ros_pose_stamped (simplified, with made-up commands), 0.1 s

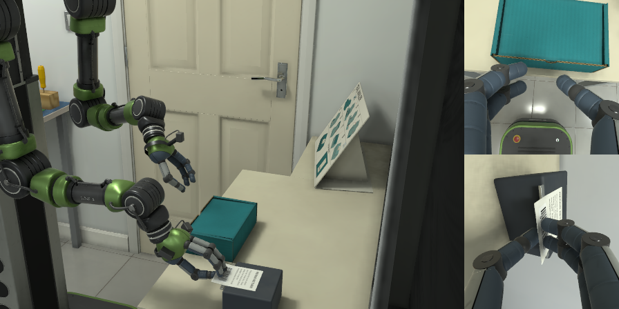R 647 -260 861, 91 1 -42, 42 1 91, 0, tips 0 -8 146, 12 8 147, -12 8 148. L 453 26 920, 62 -2 -79, -2 -100 0, 33, tips 0 26 145, 12 -24 147, -12 -24 146. Base. Camera 968 -1191 1563, -27 88 -39, 95 30 1
right_pose: {position: {x: 0.6473, y: -0.2603, z: 0.8608}, orientation: {x: 0.590, y: 0.602, z: 0.383, w: 0.378}}
right_gripper: {position: 0.0000}
right_thumb: {thumb_x: 0.0000, thumb_y: -0.0083, thumb_z: 0.1461}
right_index: {index_x: 0.0115, index_y: 0.0079, index_z: 0.1472}
right_middle: {middle_x: -0.0115, middle_y: 0.0078, middle_z: 0.1476}
left_pose: {position: {x: 0.4525, y: 0.0260, z: 0.9200}, orientation: {x: 0.946, y: -0.010, z: 0.325, w: 0.005}}
left_gripper: {position: 0.0329}
left_thumb: {thumb_x: 0.0000, thumb_y: 0.0257, thumb_z: 0.1454}
left_index: {index_x: 0.0115, index_y: -0.0243, index_z: 0.1467}
left_middle: {middle_x: -0.0115, middle_y: -0.0244, middle_z: 0.1463}
base: {forward: 0.0000, left: 0.0000, turn_left: 0.000}

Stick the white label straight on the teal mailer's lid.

right_pose: {position: {x: 0.6450, y: -0.2598, z: 0.8673}, orientation: {x: 0.591, y: 0.602, z: 0.382, w: 0.378}}
right_thumb: {thumb_x: 0.0000, thumb_y: 0.0034, thumb_z: 0.1401}
right_index: {index_x: 0.0115, index_y: 0.0004, index_z: 0.1432}
right_middle: {middle_x: -0.0115, middle_y: -0.0018, middle_z: 0.1425}
left_pose: {position: {x: 0.4526, y: 0.0260, z: 0.9200}, orientation: {x: 0.946, y: -0.010, z: 0.325, w: 0.005}}
left_gripper: {position: 0.0330}
left_thumb: {thumb_x: 0.0000, thumb_y: 0.0259, thumb_z: 0.1454}
left_index: {index_x: 0.0115, index_y: -0.0246, index_z: 0.1467}
left_middle: {middle_x: -0.0115, middle_y: -0.0245, middle_z: 0.1462}
base: {forward: -0.0001, left: 0.0000, turn_left: 0.000}
